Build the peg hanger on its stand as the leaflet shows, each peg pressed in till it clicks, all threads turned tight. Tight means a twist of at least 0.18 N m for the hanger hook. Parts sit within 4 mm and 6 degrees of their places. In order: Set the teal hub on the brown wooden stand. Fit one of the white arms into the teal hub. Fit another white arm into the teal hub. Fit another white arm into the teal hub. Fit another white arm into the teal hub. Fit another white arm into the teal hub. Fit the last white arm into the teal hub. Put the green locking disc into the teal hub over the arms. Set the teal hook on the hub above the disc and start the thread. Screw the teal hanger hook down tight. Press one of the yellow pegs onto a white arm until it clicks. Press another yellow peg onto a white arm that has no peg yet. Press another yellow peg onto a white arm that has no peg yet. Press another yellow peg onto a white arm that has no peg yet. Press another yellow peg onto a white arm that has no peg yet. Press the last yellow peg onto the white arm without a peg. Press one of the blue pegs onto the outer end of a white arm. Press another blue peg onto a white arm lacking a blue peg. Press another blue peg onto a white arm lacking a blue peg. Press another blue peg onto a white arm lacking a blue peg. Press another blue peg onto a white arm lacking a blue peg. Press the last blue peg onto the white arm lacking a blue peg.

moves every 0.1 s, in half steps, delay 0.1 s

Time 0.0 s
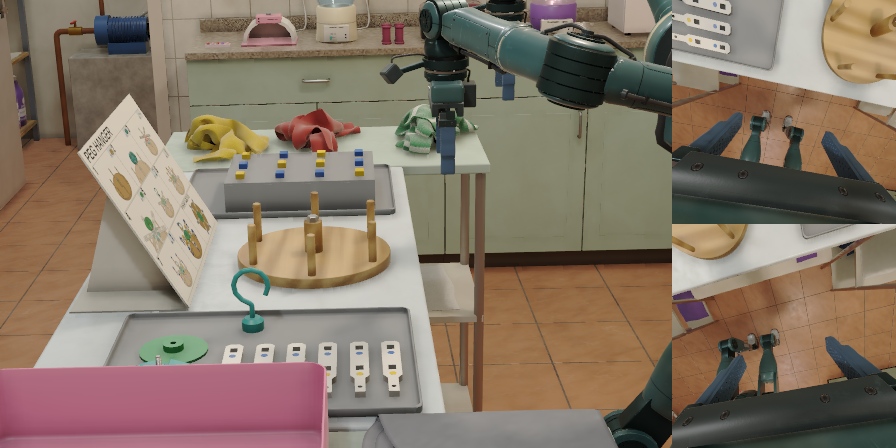C519 R575613751500600499503501600110e640548788 L541621668499600501504499600110e576574601

hold
B504500496
B513498487
B526496474
B539494462
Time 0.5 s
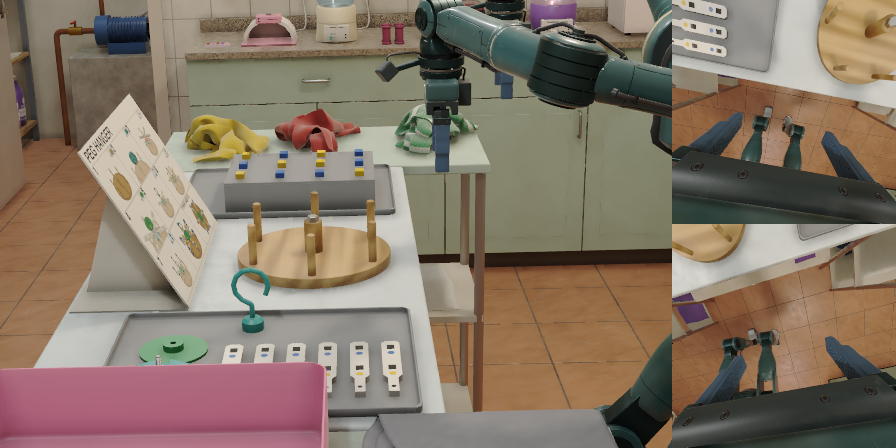C519 R574613755499600499507501600110e640548790 L536621674499600501508499600110e568574605

B550493451
B557491444
B561490440
B562490439
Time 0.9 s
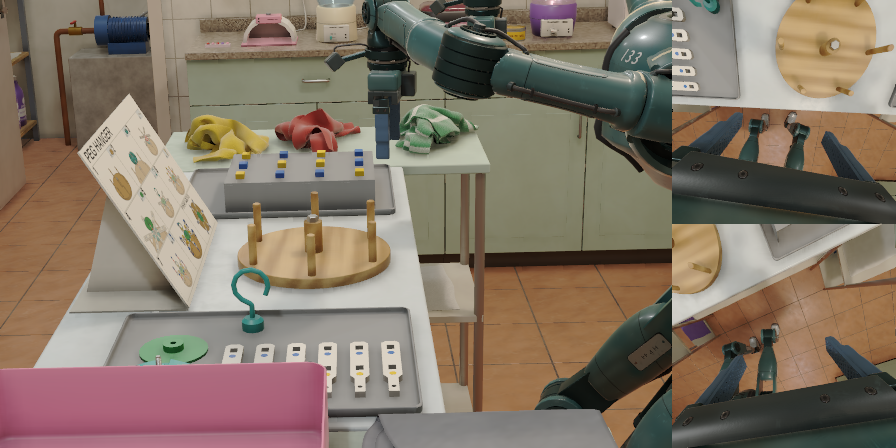C519 R565613773499600499523501597110e636548798 L515621699500600501524499597110e536574627

B560490441
B555491446
B547493453
B536495463
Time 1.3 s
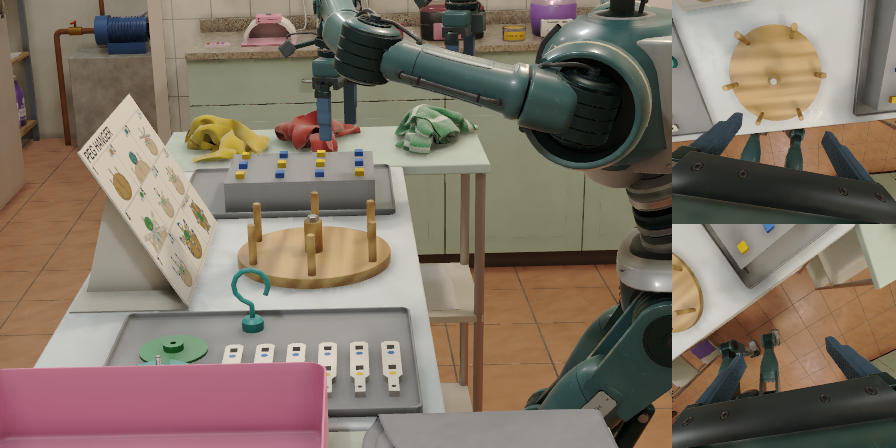C519 R559613794499600499538501592110e634548806 L498622729500600501539499592110e506574654

B524496475
B511498489
hold
hold
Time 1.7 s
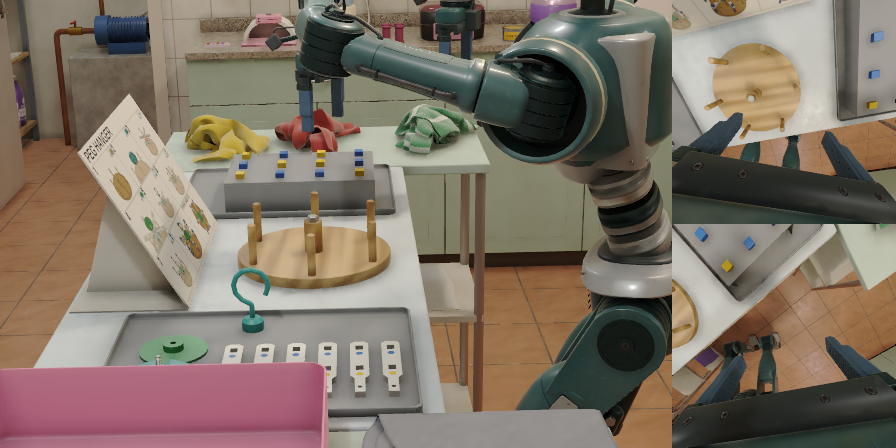C519 R559613800499600499543501590110e633548809 L494622738500600501543500590110e499574662

hold
hold
hold
hold
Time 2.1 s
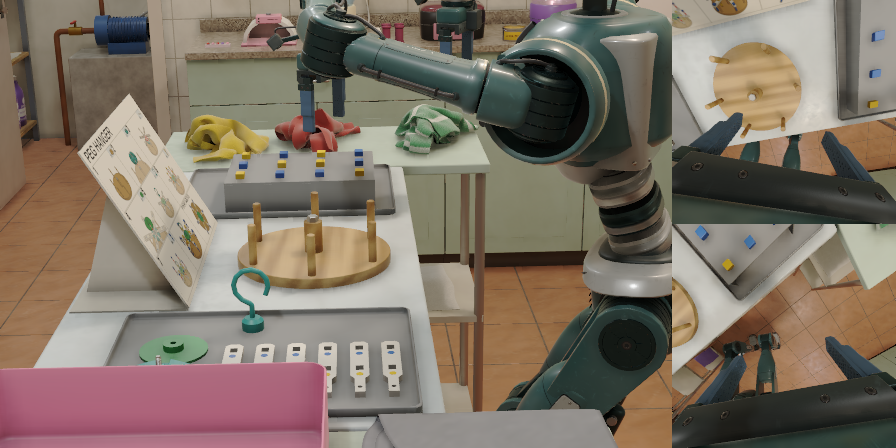C519 R559613799499600499543501590110e633548808 L495621738500600501543499590110e500574662

L494504487500498500460
L490508471500494500460
L479514445500488500460
L469522421500484500500
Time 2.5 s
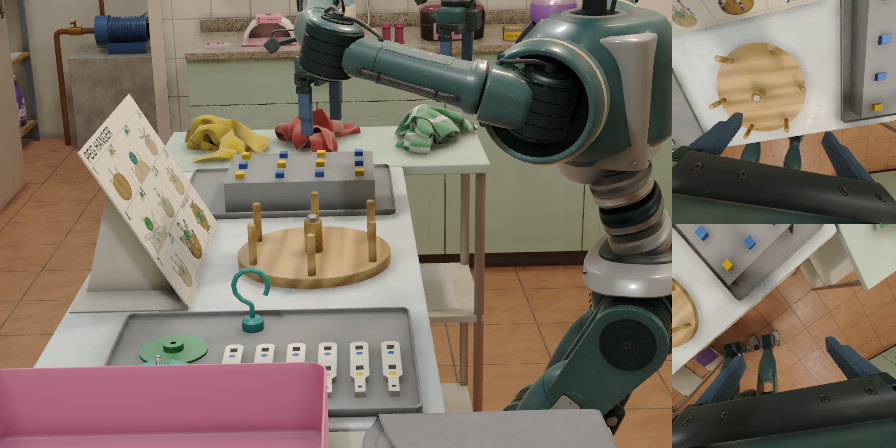C519 R559613799499600499543501590110e633548809 L492623731499600501539499592110e498575656

L461528400500482500500
L455530387499478498500
L455530382499476498460
L454532381499478498460e511518395
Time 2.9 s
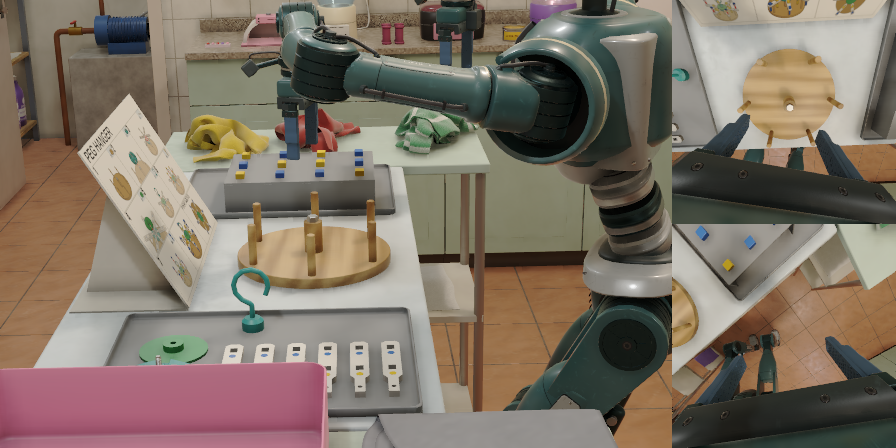C519 R559613799499600499543501590110e633548809 L483629708500600501524499597082e497580634

L455534382499478498460e519518400
L453532383498476501460e525520406
L454532381498476501466e528522415
L455530382499478498500e532520422
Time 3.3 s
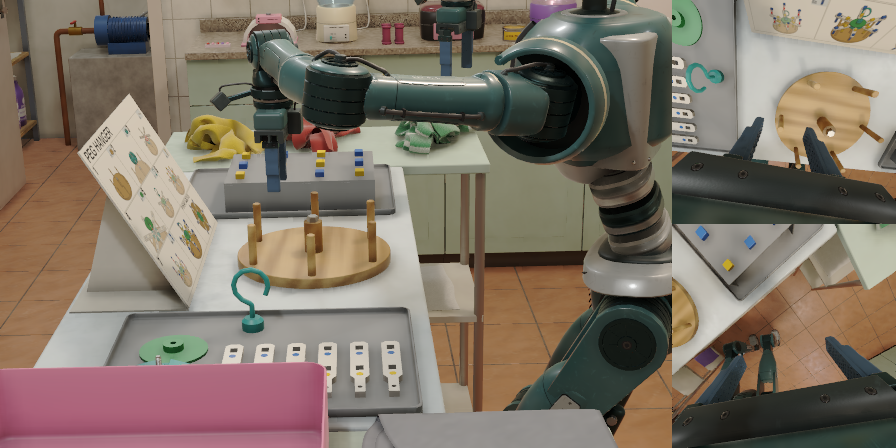C519 R559613799499600499543501590110e633548809 L473636683500600501507499600046e502584613

L453532383499478498500e536522427
L453532383498476501500e536516436
L453532383498476501500
L453530383500476500500
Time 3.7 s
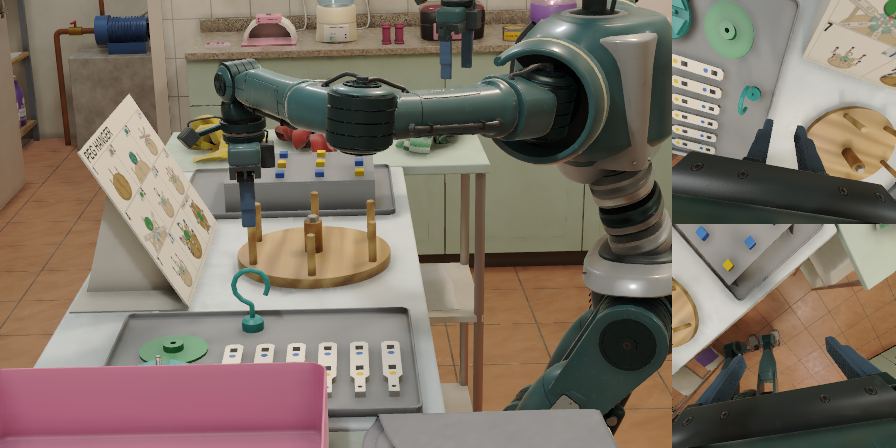C519 R559613799499600499543501590110e633548809 L462643657500600500490499599030e510588598

L453530383500478500500
L454532381498478501500
L455532382498476501500
L453532383498476501500
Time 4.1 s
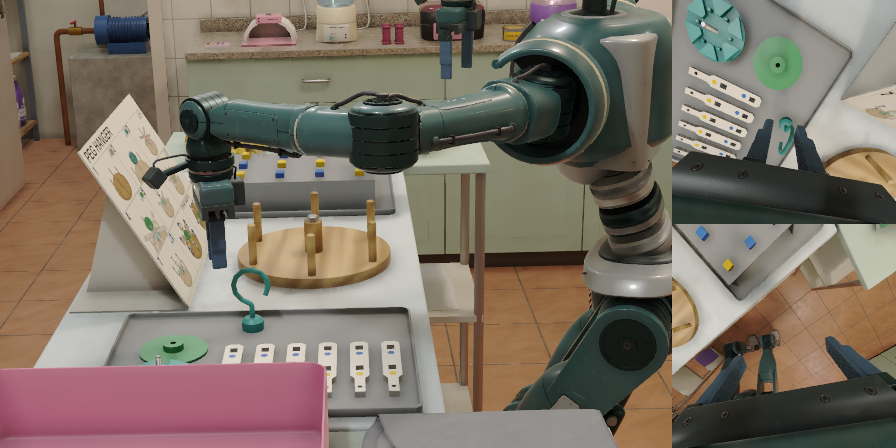C519 R559613799499600499543501590110e633548808 L452650632500600501473500596030e516592591

L452532382500476500500
L452530386500478500500
L459526397498480501500
L463524412498482501500e485504514
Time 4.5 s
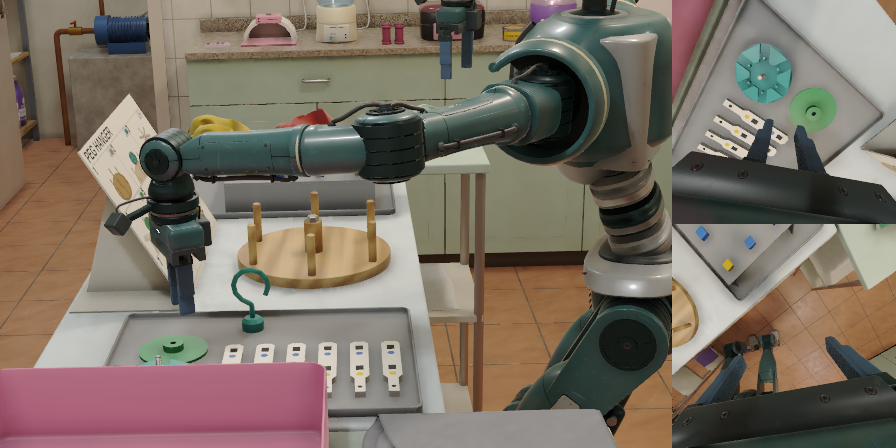C519 R559613799499600499543501590110e633548808 L442657607501600501457500590030e516594591

L473516439498488501500e486502515
L482510462498492501500e489502513
L492504484e494500506
hold
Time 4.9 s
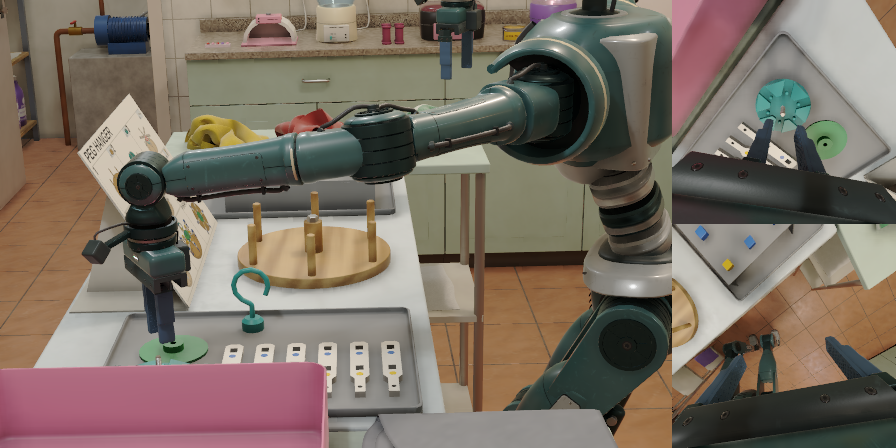C519 R559613799499600499543501590110e633548809 L438659598500600500451500587030e513595594

hold
hold
L496512498
L491524494
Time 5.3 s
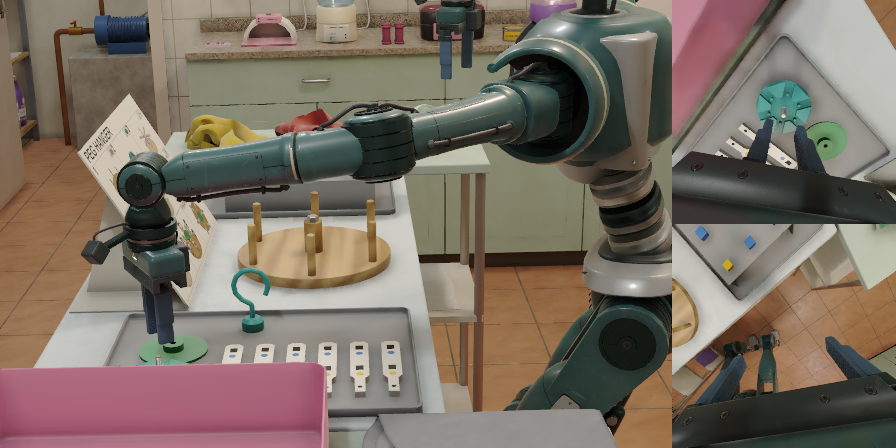C519 R559613799499600499543501590110e633548809 L438660597500600500451500587030e513595594

L491540494
L494550494
L498546497
L500532500
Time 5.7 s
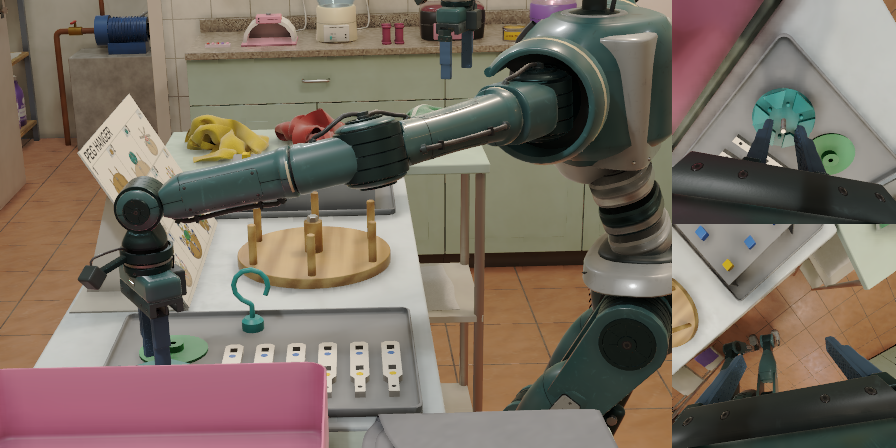C519 R559613799499600499543501590110e633548809 L437669596500600500451500587030e510599597

L500516500
L500504500501500502470
hold
hold
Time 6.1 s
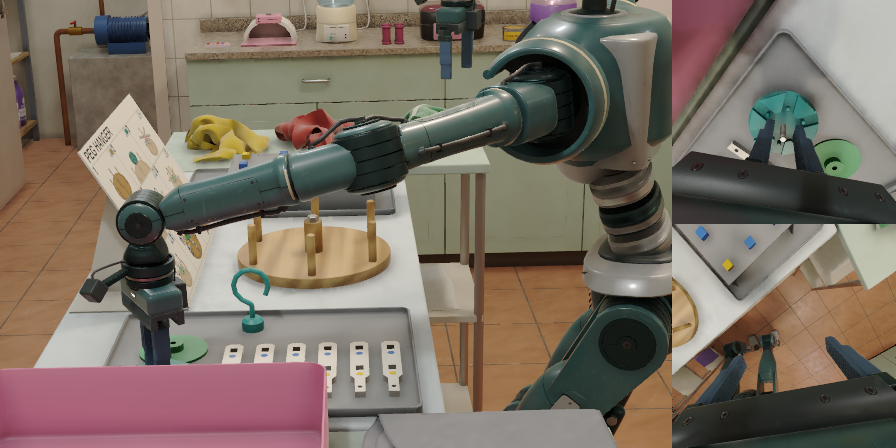C519 R559613799499600499543501590110e633548809 L437672596500600500451500587018e511599597

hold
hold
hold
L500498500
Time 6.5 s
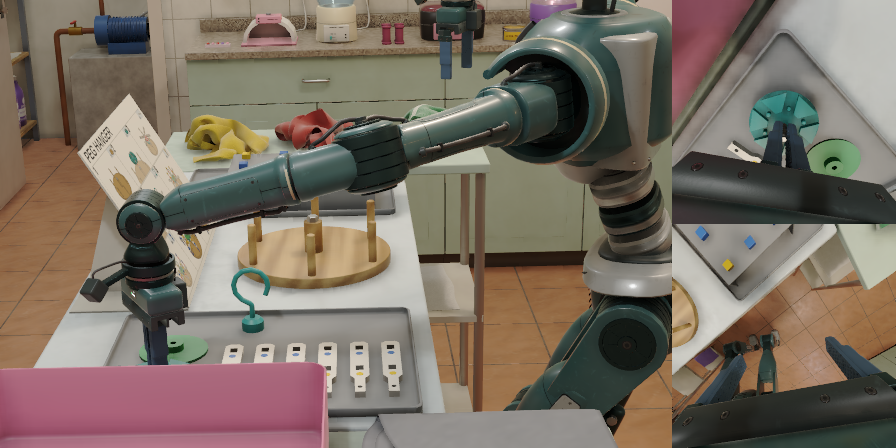C519 R559613799499600499543501590110e633548809 L437671596500600500451500587006e511599597

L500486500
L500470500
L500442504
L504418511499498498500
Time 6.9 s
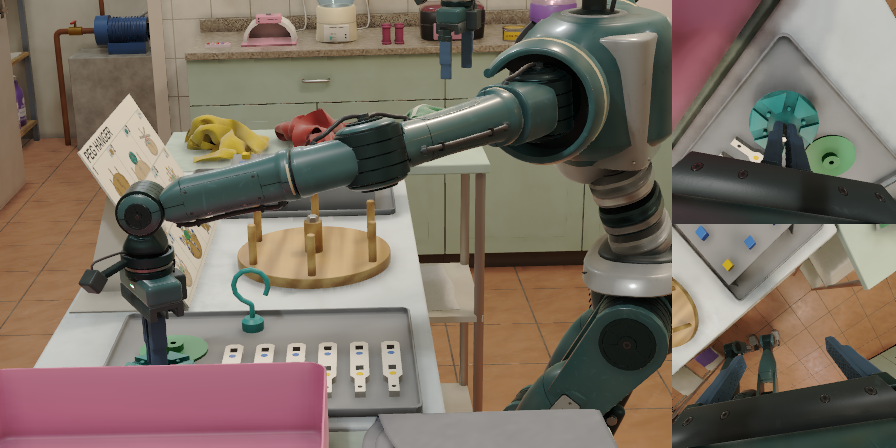C519 R559613799499600499543501590110e633548809 L437665597499600500451500587007e512597596

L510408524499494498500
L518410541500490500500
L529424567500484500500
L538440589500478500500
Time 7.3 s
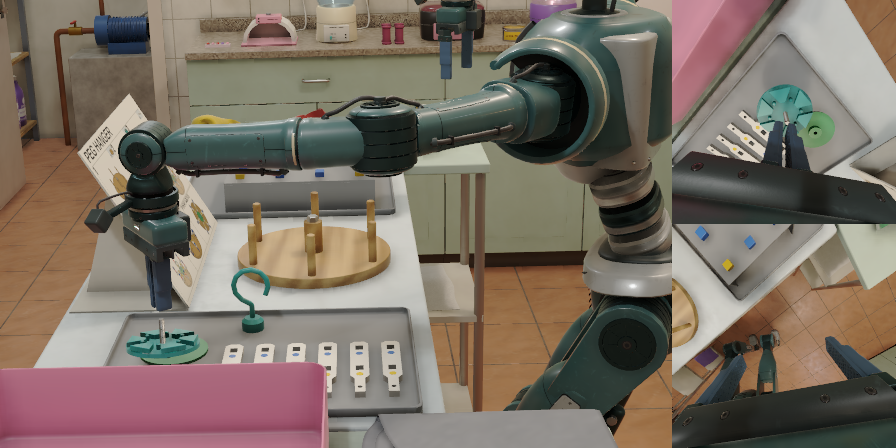C519 R559613799499600499543501590110e633548809 L441646606499600500444500583000e515591591

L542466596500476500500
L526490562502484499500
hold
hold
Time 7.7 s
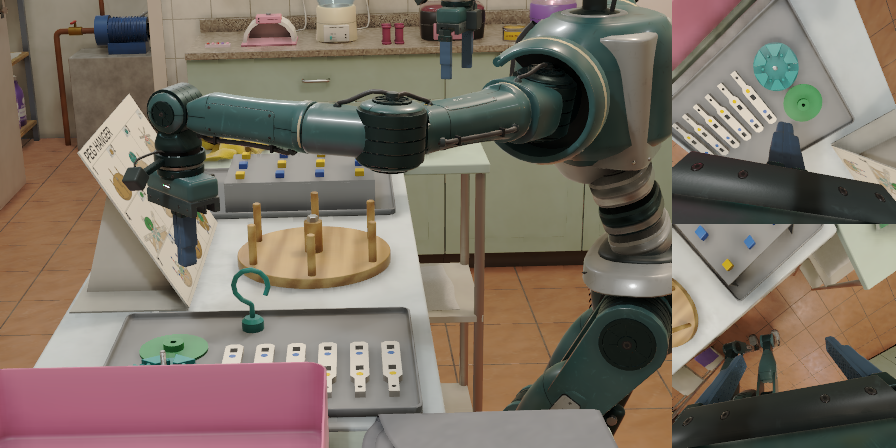C519 R559613799499600499543501590110e633548809 L446641618499600500435500576000e517590590

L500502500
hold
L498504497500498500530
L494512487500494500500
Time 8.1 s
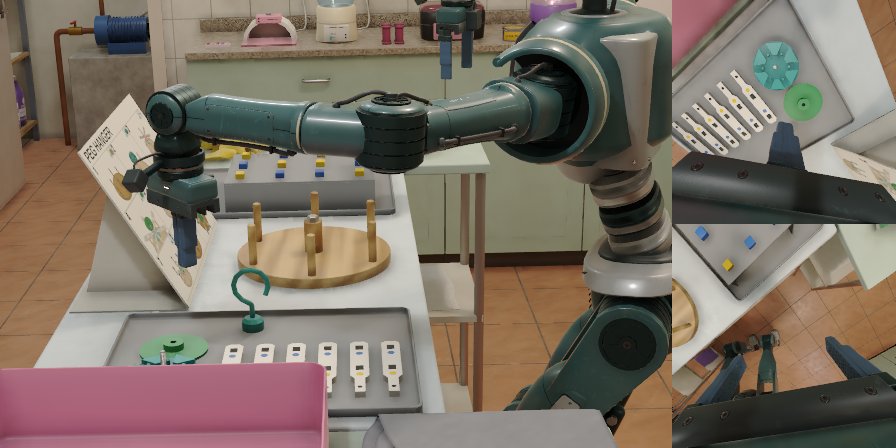C519 R559613799499600499543501590110e633548809 L446642618499600500435499576000e517591590

L490526471500488500500
L482542455500480500500
L477554442500474500500
L473558437500472500500
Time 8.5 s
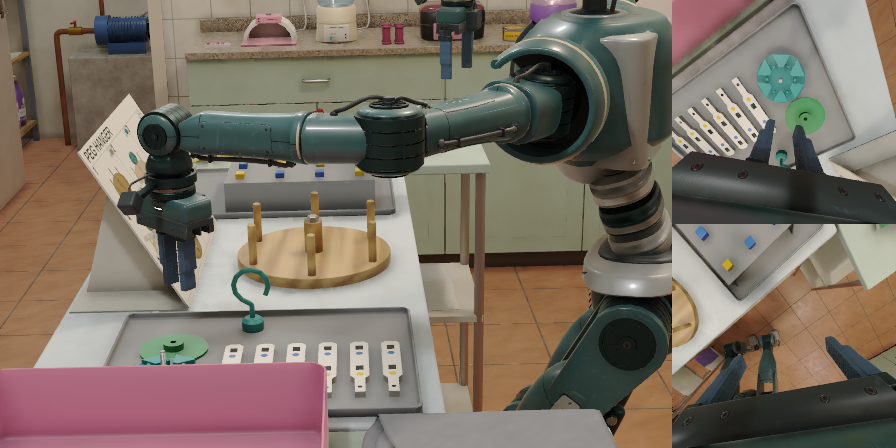C519 R559613799499600499543501590110e633548809 L443650609500600500425500566030e516593591

L476550444498474501500
L484536463498482501500
L492520479500490500500
hold
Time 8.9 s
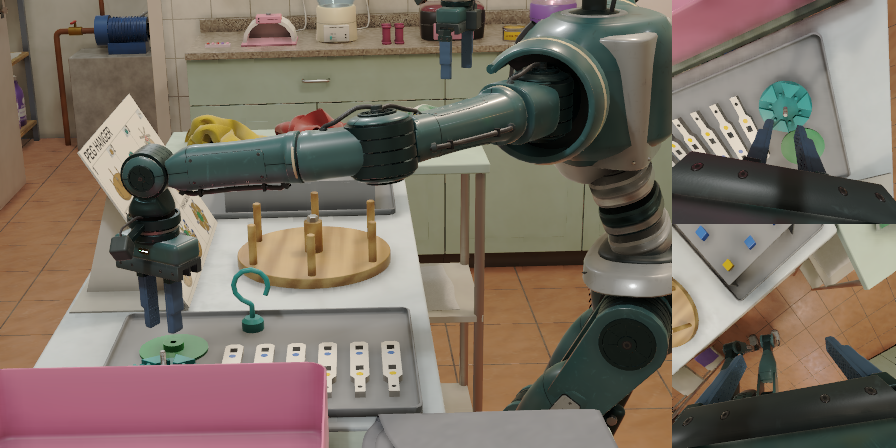C519 R559613799499600499543501590110e633548809 L439658600500600500416500555030e514595593

hold
hold
hold
L497512499
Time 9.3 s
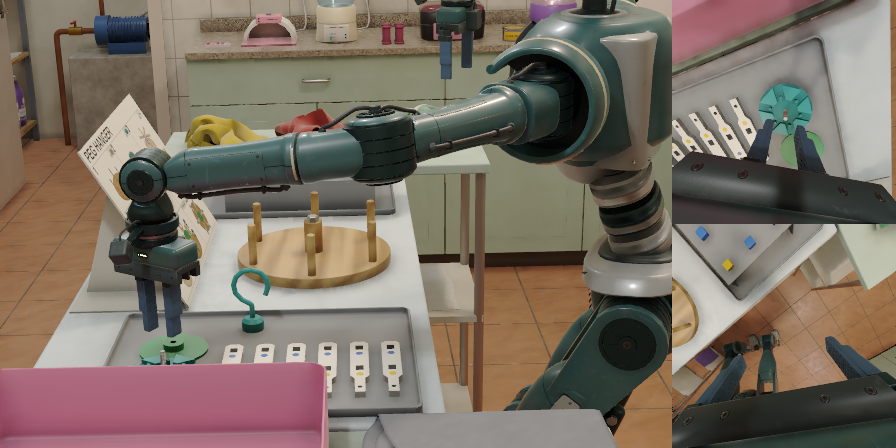C519 R559613799499600499543501590110e633548809 L439659600500600500416500555030e514595593

L496528498
L496544498
L497552499
L498546501
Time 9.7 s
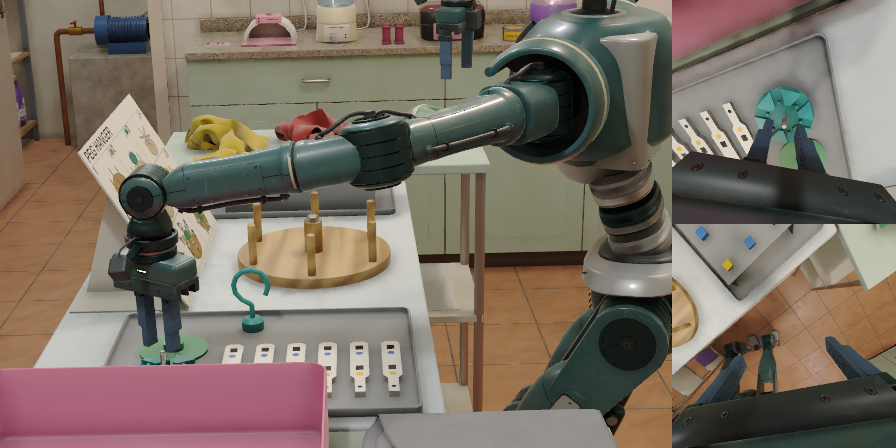C519 R559613799499600499543501590110e633548809 L438667600500600500416500555030e512598595

L500532500498500501500
L500516500
L500506500
hold
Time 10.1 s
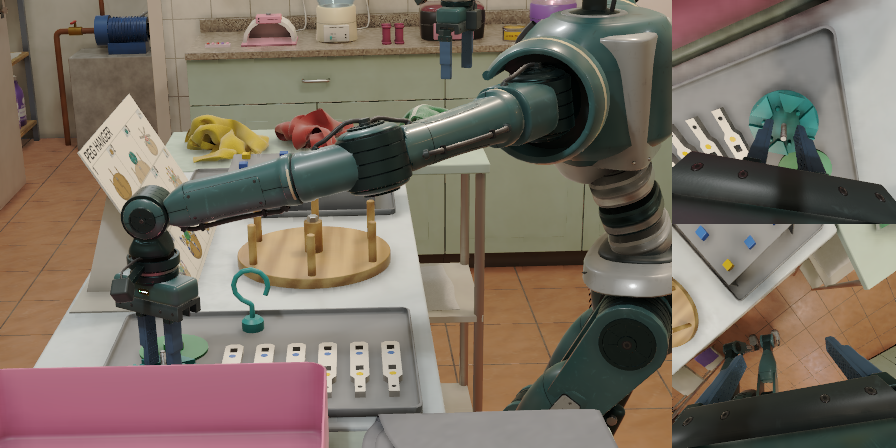C519 R559613799499600499543501590110e633548809 L438671600500600500416500555030e512600596

hold
L500500500500500500470
hold
hold
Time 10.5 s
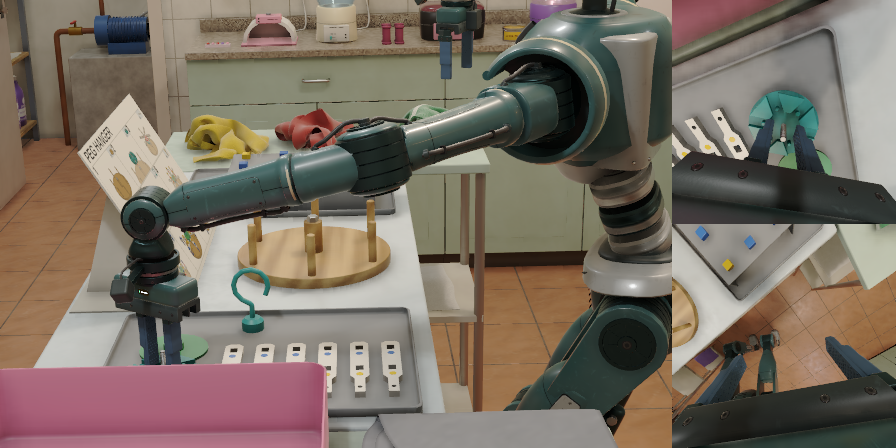C519 R559613799499600499543501590110e633548809 L438672600500600500416500555020e512600596

hold
hold
hold
hold
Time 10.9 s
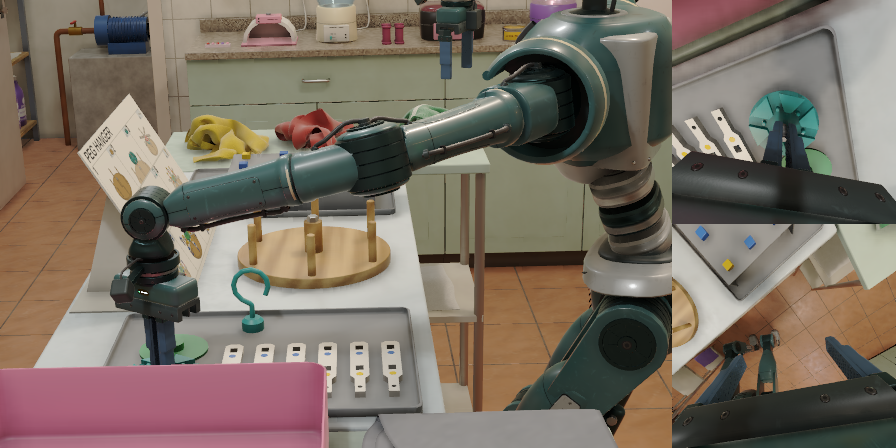C519 R559613799499600499543501590110e633548809 L438672600500600500416500555006e512600596

hold
L500484500
L501464502
L501434506
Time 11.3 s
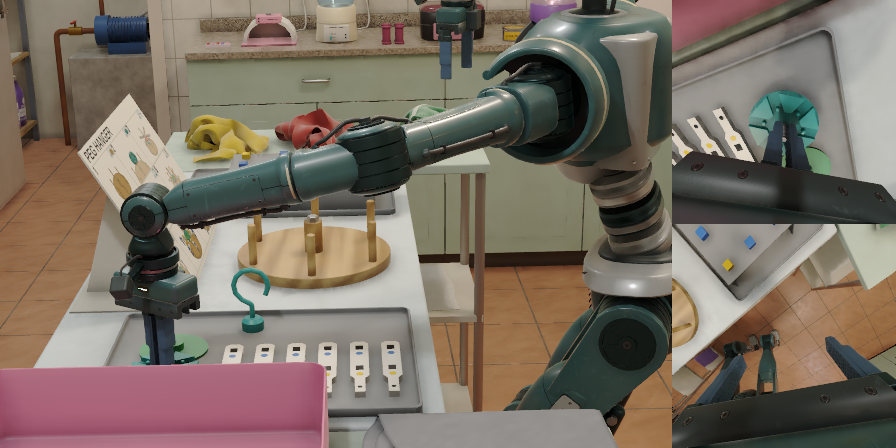C519 R559613799499600499543501590110e633548809 L438668600500600500416500555006e512598595

L506412513
L513404529
L523408549
L531426579e514474489
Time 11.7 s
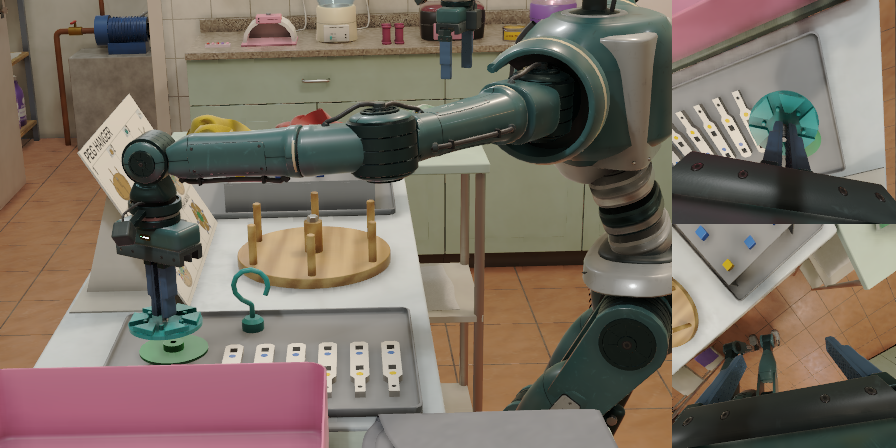C519 R559613799499600499543501590110e633548809 L441649606499600499416500555006e515593591

L544448604
L552472621501498497500
L553492627
L554504629
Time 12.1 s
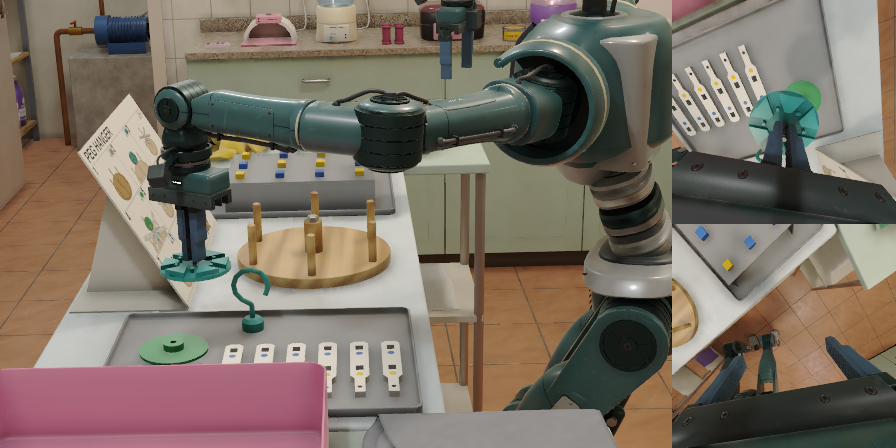C519 R559613799499600499543501590110e633549808 L451641631500600499416500554006e515590591

L555506630
L555506630
L555506630500498500500e465488547
L554506629
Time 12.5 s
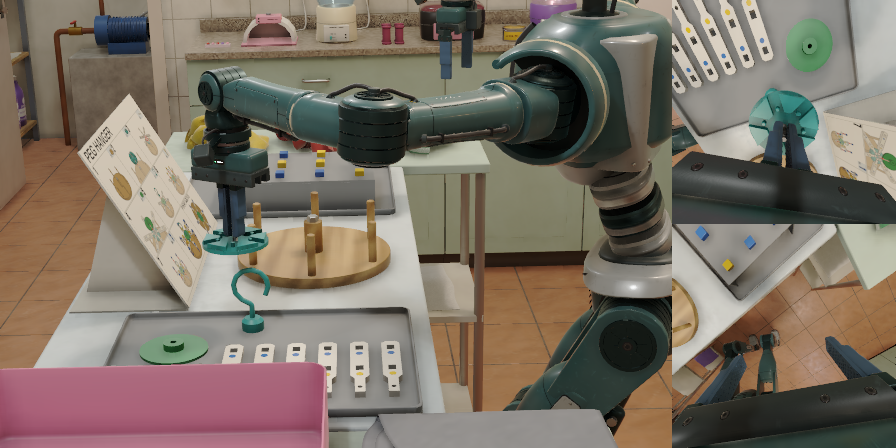C519 R559613799499600499543501590110e633548808 L463642658500600499415500553006e509589599

L554506629
L554506629
L553504627
L553504627e465490593
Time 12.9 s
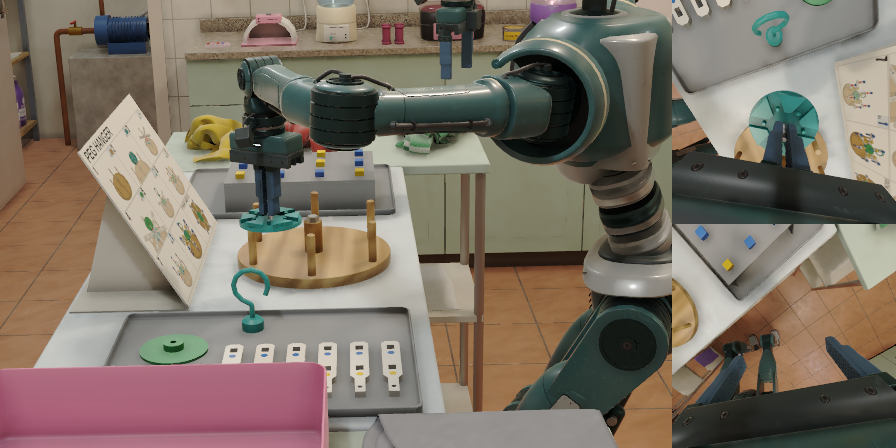C519 R559613799500600499543501590110e633548808 L475644686500600499415500553006e500588615

L552506625
L547504617501498502500
L543504602
L533502574
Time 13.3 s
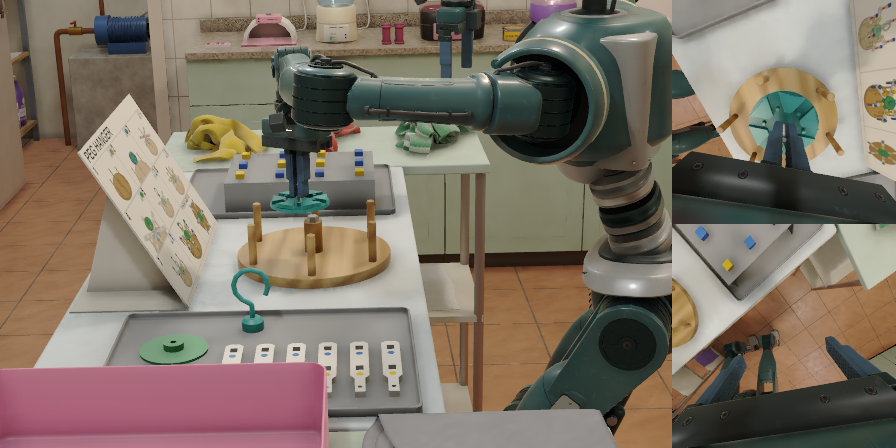C519 R559613799499600499543501590110e633548809 L485645711500600499415500552006e495587636

L520500544
L507500519
L501500506
hold
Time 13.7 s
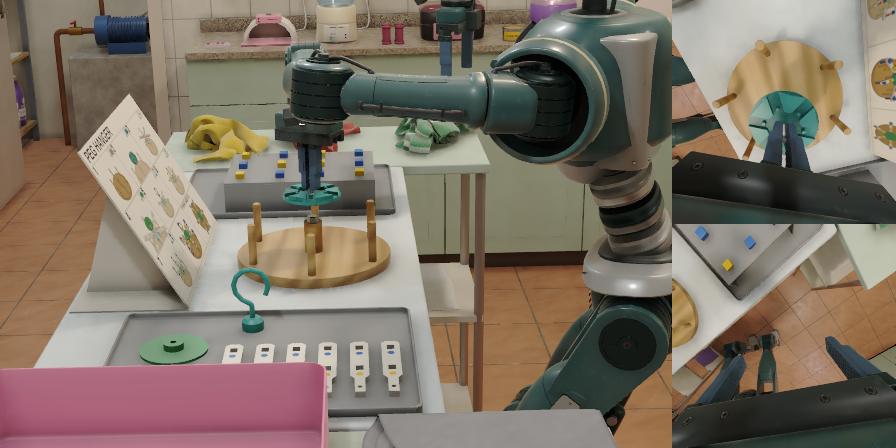C519 R559613799499600499543501590110e633548809 L488645717500600500415500552006e495587642

hold
L500510500
L499520503
L500526504
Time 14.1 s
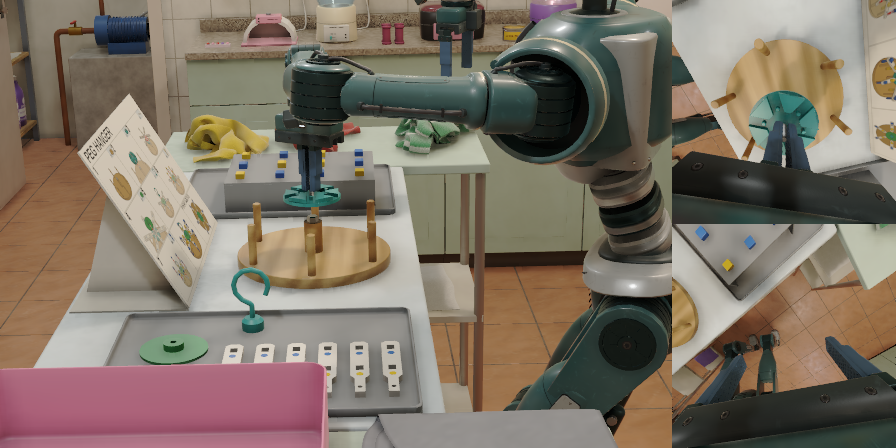C519 R559613799499600499543501590110e633548809 L488647717500600500415500552006e495588642

L500528507503500501500
L500524504
L500518500
L499516498
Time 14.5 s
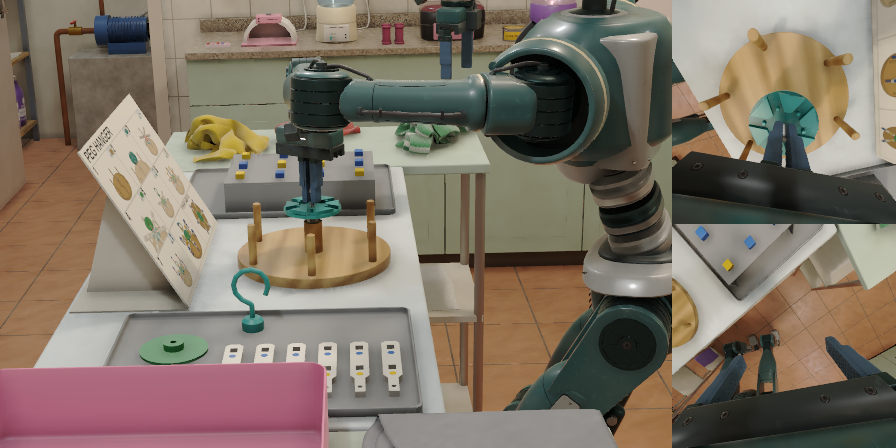C519 R559613799499600499543501590110e633548809 L488652718499600501415499552006e495591643

L500514500
L500508500
hold
hold
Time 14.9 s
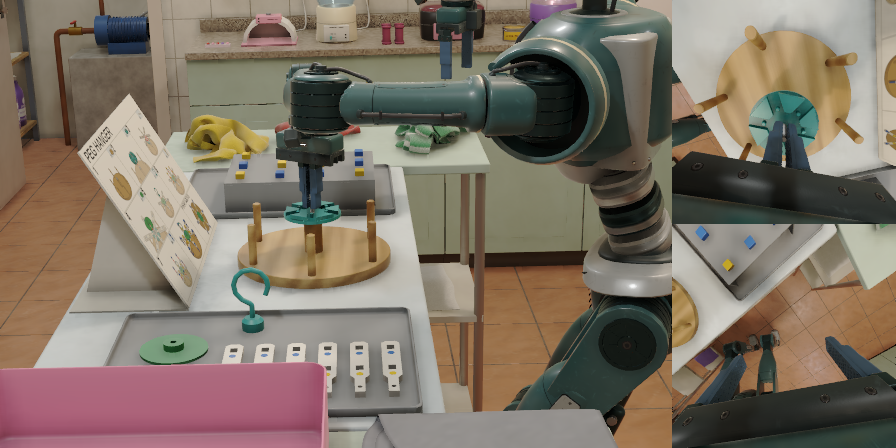C519 R559613799499600499543501590110e633548809 L488654718499600501415499552006e495592643

L500504500500500500524
hold
L500502500
hold
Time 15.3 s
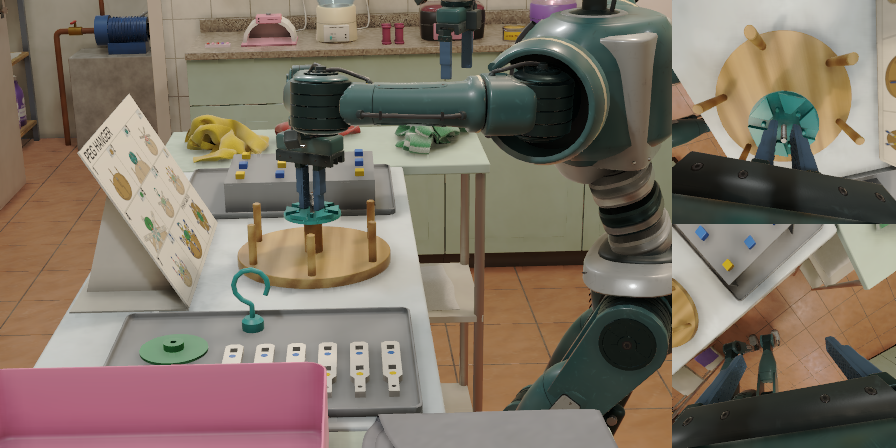C519 R559613799499600499543501590110e633548809 L488654718499600501415499552028e495592643

hold
hold
L500492500
L500478500
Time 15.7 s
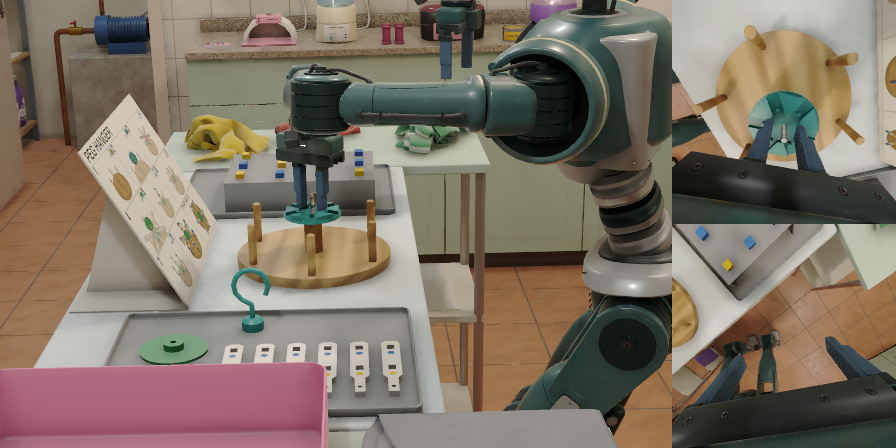C519 R559613799499600499543501590110e633548809 L488654718499600501415499552030e495592643

L501462497500498500506
L500448493
L505454478500498500500
L512478453499494498500e504484453
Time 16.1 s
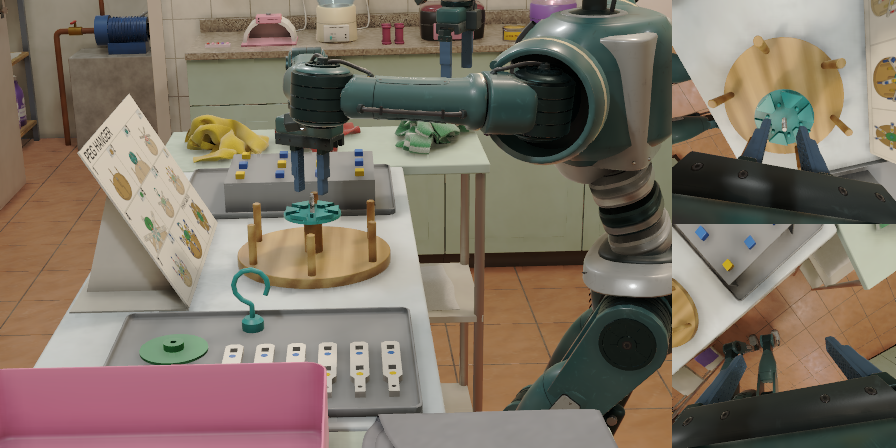C519 R559613799499600499543501590110e633548809 L489644716499600501414499551036e495587640

L517504424499490498500e508496425
L525520398500486500500e517504404
L529528382500484500500
L531528376499484498500
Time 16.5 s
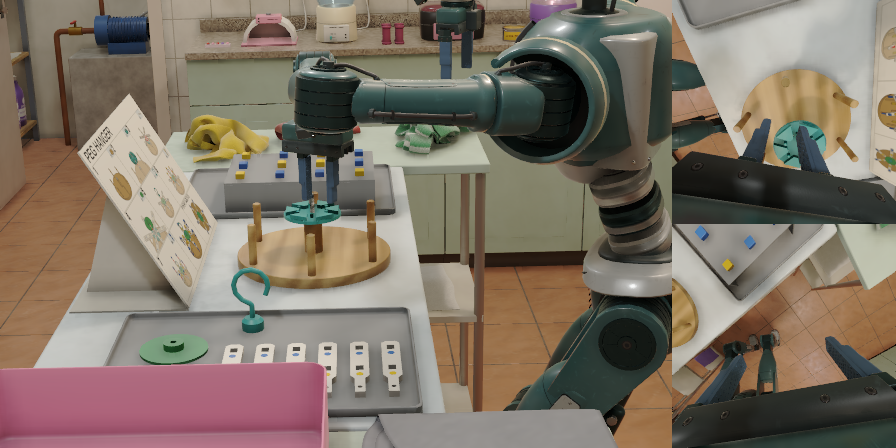C519 R559613799499600499543501590110e633548809 L493647696499600501410499543036e499588620

L531530374499484498500
L531530374499484498500
L531528374499484498500
L531528374497484499500
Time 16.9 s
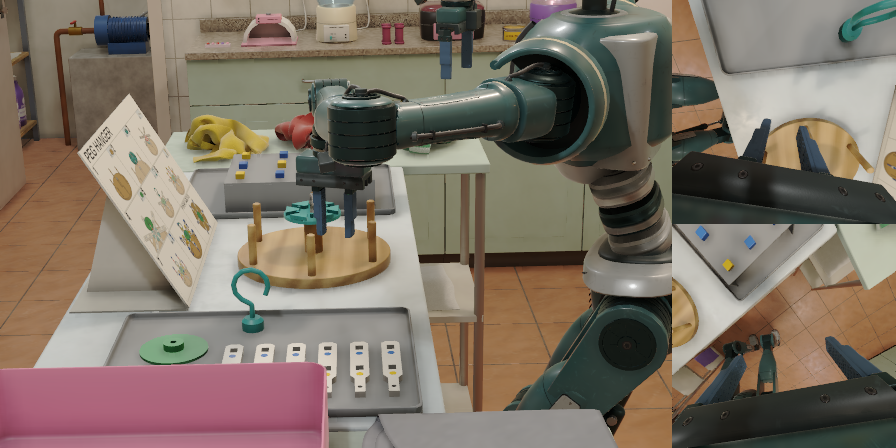C519 R559613799499600499543501590110e633548809 L500653668500600501405499532036e513592594

L532530375497484499500
L532530375499482498500
L531530374500482500500
L531528374500484500500
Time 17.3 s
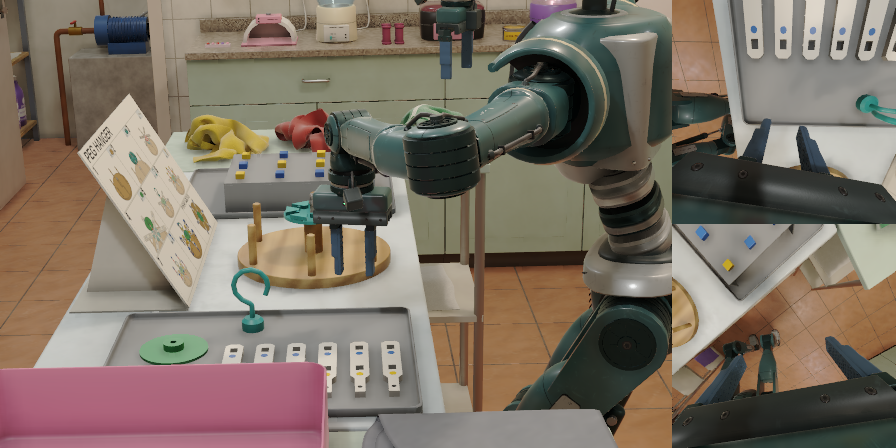C519 R559613799499600499543501590110e633548809 L506660641500600501402499519036e539595574

Re500500500 L531528374499484498500e643508454
L530528375497484499500e637510471
L528528383498484501500
L528524395500486500500
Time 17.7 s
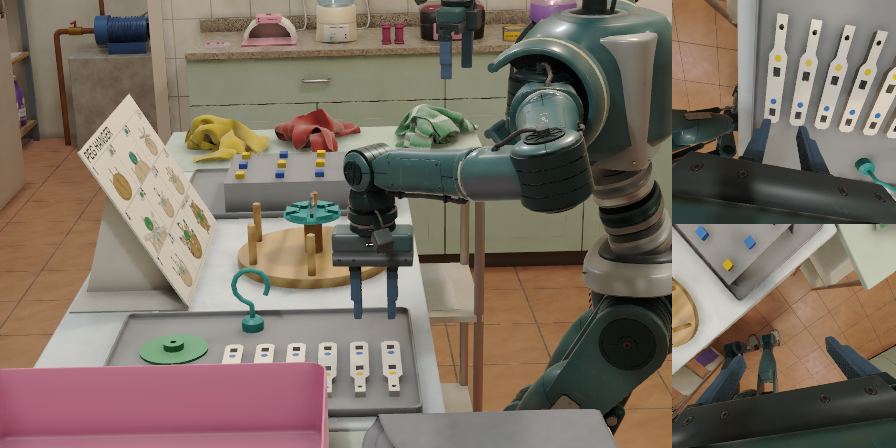C519 R559613799499600499543501590110e633548809 L513666615499600500400499508036e569596566

L520518418499488498500
L514512445499492498500
L507508470
hold
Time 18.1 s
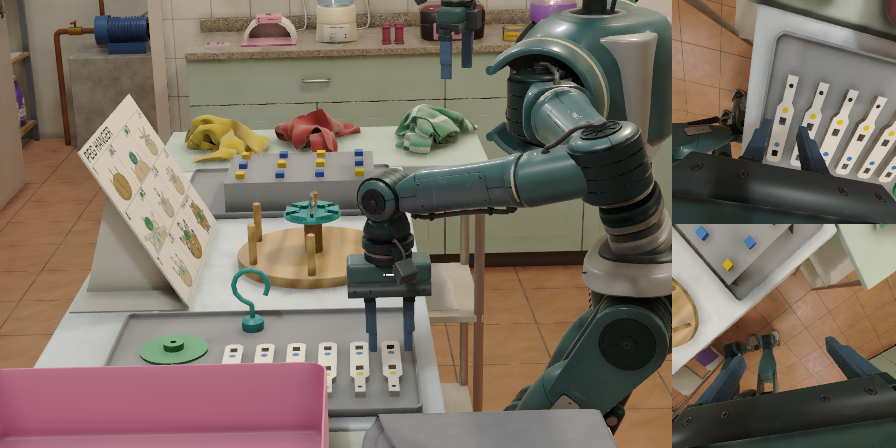C519 R559613799499600499543501590110e633548809 L516669601500600500400500502036e580595567

L499500498
hold
hold
L501510502e498504501
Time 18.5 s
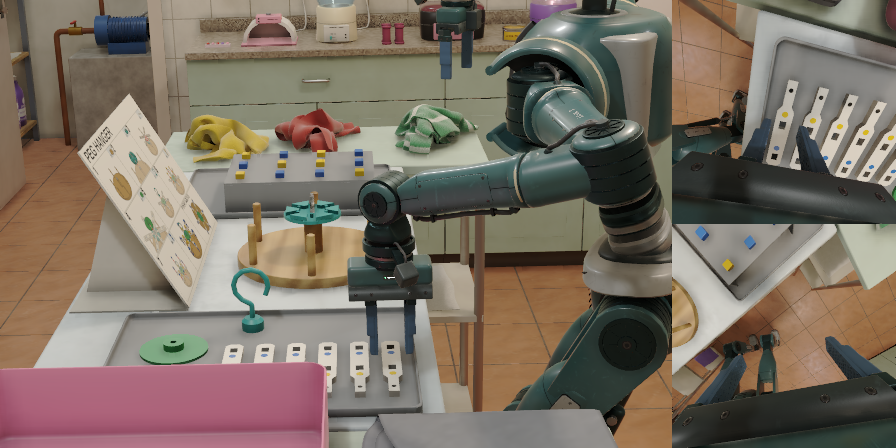C519 R559613799499600499543501590110e633548809 L516669601500600500400500502036e580595567

L501520502e496508500
L501528502
L501532502
L500530500
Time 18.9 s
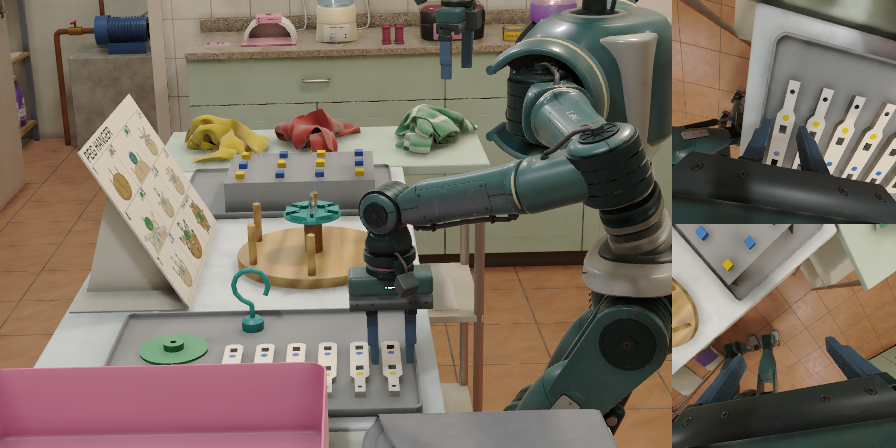C519 R559613799499600499543501590110e633548809 L516675602500600500400500502036e578596566

L500522500
L500512500
L500504500498500501464
hold
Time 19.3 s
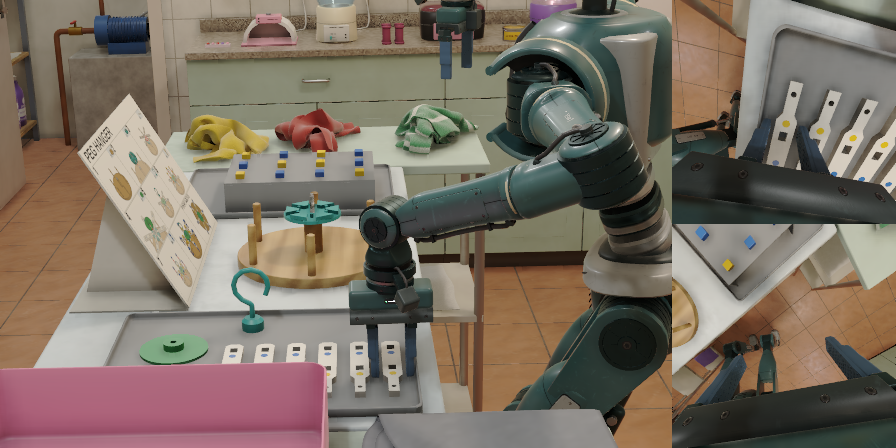C519 R559613799499600499543501590110e633548809 L516678601500600500400500502032e577595566

hold
hold
L500498500
L500486500
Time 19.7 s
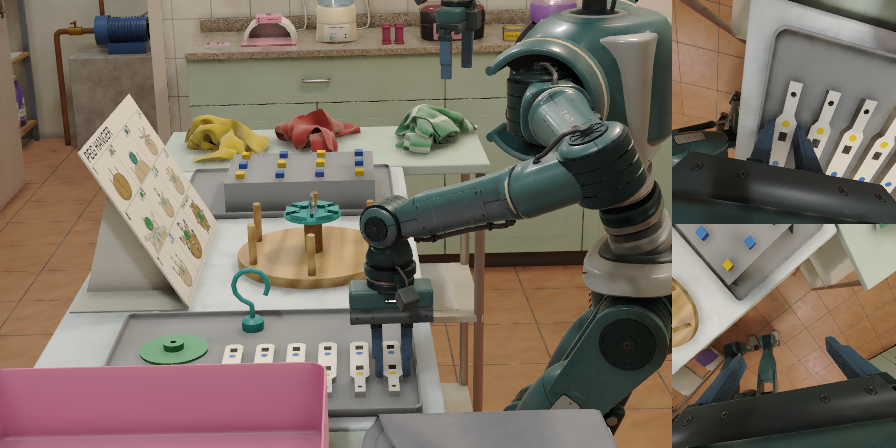C519 R559613799499600499543501590110e633548809 L516678601500600499400500502025e577595566

L501470502
L499444510500502500500e519506500
L497426523500504500500
L495424550500512500500
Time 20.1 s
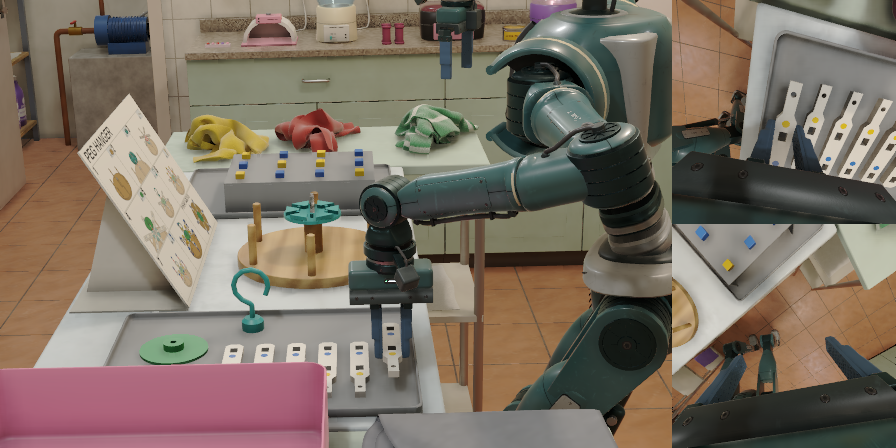C519 R559613799499600499543501590110e633548809 L516666604499600499400499503025e580596567

L492436580502520499500
L489456605502526499500
L488472619500528500500
L488480627500530500500
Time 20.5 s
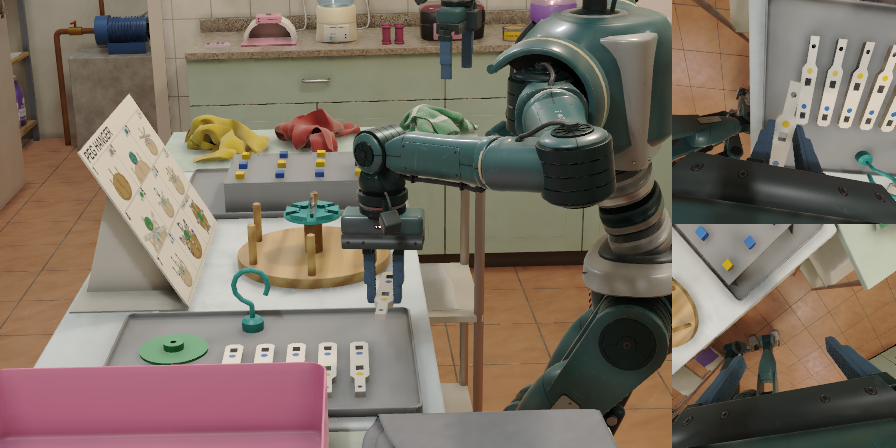C519 R559613799499600499543501590110e633548809 L514656625499600500402499520025e562595567

L489482628500530500500
L489480628502530499500
L488480627502530499500
Re500500500 L486480628500532500500e361486595
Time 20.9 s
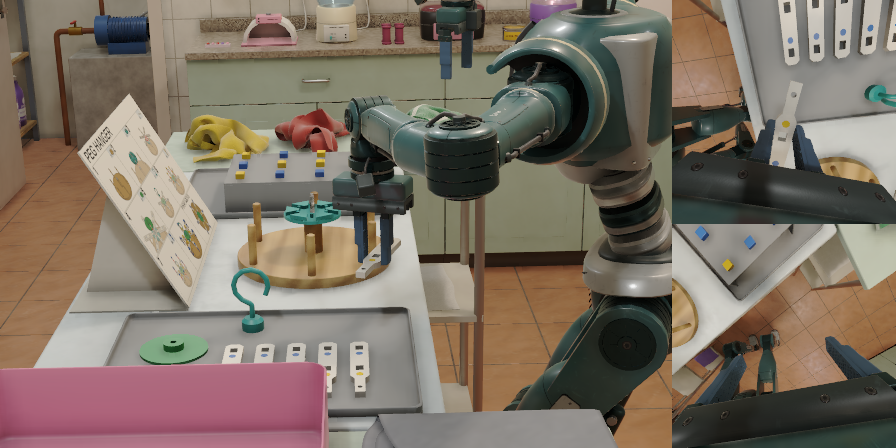C519 R559613799499600499543501590110e633548809 L512652652500600499409500542025e529595579

L487482629500532500500e373478611
L486480628501530502500e394480622
L489480628503530501500e413486623
L489480628502530499500e429486629
